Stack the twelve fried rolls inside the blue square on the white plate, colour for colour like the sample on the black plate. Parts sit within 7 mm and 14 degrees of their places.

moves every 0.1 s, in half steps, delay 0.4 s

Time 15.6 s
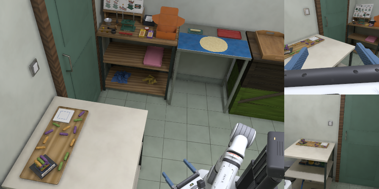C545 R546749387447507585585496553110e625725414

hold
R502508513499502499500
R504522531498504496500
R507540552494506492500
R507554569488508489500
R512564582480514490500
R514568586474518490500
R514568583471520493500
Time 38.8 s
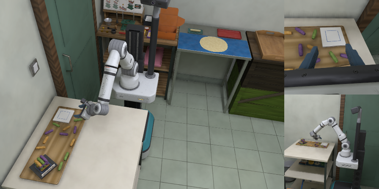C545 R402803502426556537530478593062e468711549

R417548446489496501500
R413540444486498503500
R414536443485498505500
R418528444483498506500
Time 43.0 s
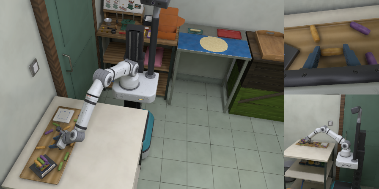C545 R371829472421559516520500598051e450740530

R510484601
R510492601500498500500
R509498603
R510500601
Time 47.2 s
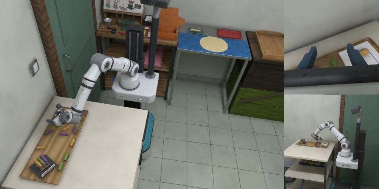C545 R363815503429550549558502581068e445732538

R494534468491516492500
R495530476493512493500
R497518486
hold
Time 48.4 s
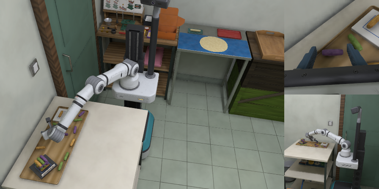C545 R360827490450561561578500563068e437760528

R499506501
hold
hold
hold
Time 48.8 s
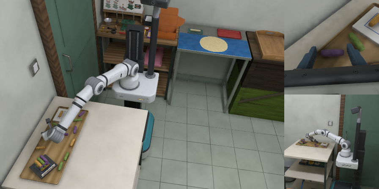C545 R359829491450561561578500563068e436761528

hold
hold
hold
hold
R505480513500498500500
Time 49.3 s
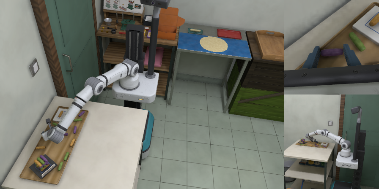C545 R359829491450561561578500563052e436761528

R511460526502494504500
R516444539503484508500
R520446543508474510500
R522454547509466511500
R522466550508464510500
R524482551504462504500
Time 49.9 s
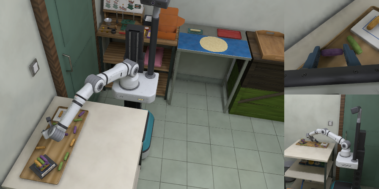C545 R360824495447560560576501565052e439749531

R525494553503462500500
R529502554500462497500
R531510555498462493500
R534516558498464490500
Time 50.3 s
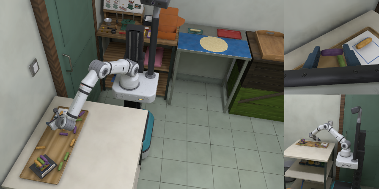C545 R365816504430552548557502582052e446728541

R534522558498470487500
R531522550498478487500
R523518540498486487500
R514510523
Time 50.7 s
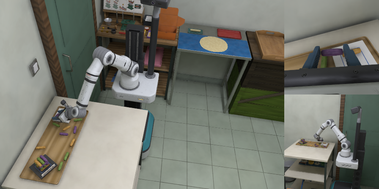C545 R370817516420555526532501595052e451714553

hold
hold
hold
R500500500
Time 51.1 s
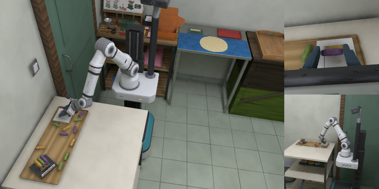C545 R376821525422561514518500598052e453708560

hold
R497506500
R496518502
R493526502
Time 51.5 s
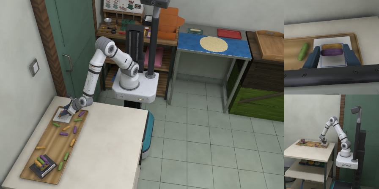C545 R376821526422562514518500598052e453709560

R496524502
R497516500
R499508501
R499504501500500500516
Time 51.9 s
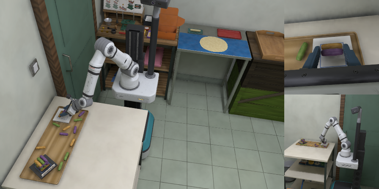C545 R375825526423562514518500598052e451710558

hold
hold
R500500500
hold
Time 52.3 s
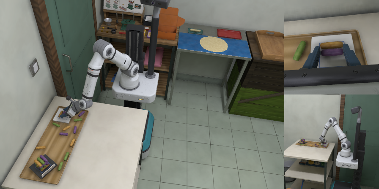C545 R375827526422561514518500598052e450712557

hold
hold
hold
R505480491
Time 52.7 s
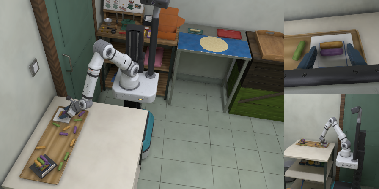C545 R375827526422562514518500598068e450712557

R509462478
R518450460497498503500
R524454441496498507500
R532464424
R536476413500500506500
R540488409502502504500
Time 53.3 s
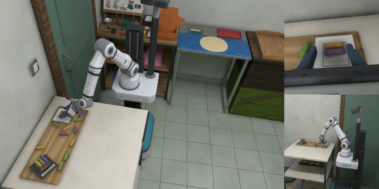C545 R377820522422561513517501598068e454709558

R541498408500504503500
R541502408500506500500
R540506409500508497500
R541514410500508497500
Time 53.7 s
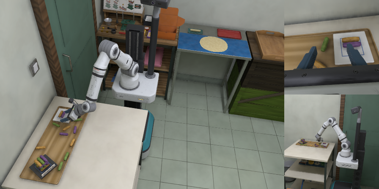C545 R385815505420558513518502598068e460711552

R540522415500506497500
R536532425501506496500
R530536435500504494500
R522534452501502496500
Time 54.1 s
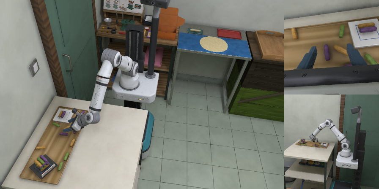C545 R394816485421559518523502597068e464720540

R516528468500502497500
R506516484
hold
R500498500
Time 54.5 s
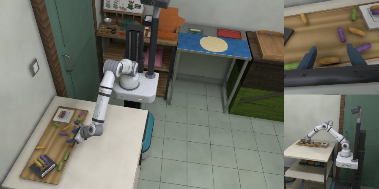C545 R400823472424561521526500596068e466731530

hold
hold
hold
R499514504500496500500
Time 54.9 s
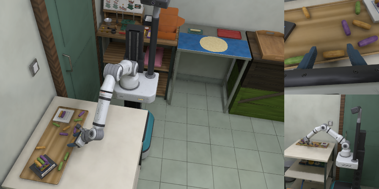C545 R401825470424562521527500596068e466733528

R497526506500494500500
R497528506
R497520503500498500483
R499512501
R500506500
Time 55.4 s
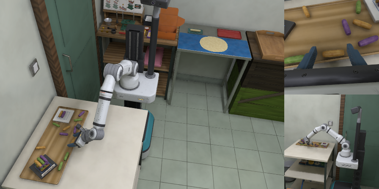C545 R401828470424562519525500597068e466733528

R500502500
R500500500500500500495
hold
hold
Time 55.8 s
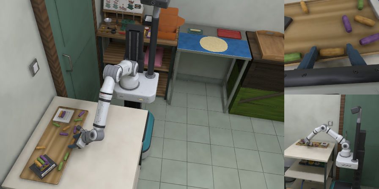C545 R401831470423562519524500597057e465735527

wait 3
R495482514
R489464530
R481448550497498503500
R476444565497496506500
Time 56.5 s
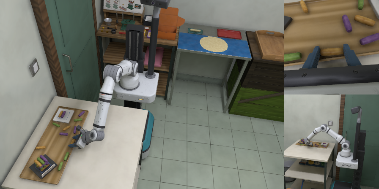C545 R401831471423562519524500597053e465735527

R472450581497494506500
R469460591499494504500
R466478596500492503500
R466494599501494501500
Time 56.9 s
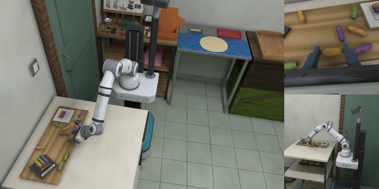C545 R397822480422560517522502597052e465725535

R466508602501496499500
R466514599501498496500
R469518593
R473520583503502497500
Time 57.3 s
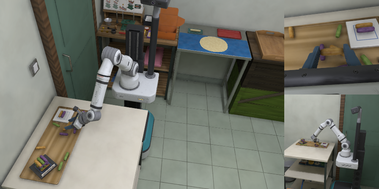C545 R390817499420558512517503599053e462713548

R479518565504502496500
R485514546501504496500
R493508526
hold
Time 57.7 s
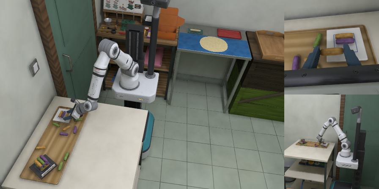C545 R383821519421560512516501599053e457709557

hold
hold
R497512500
R494524500501500499500
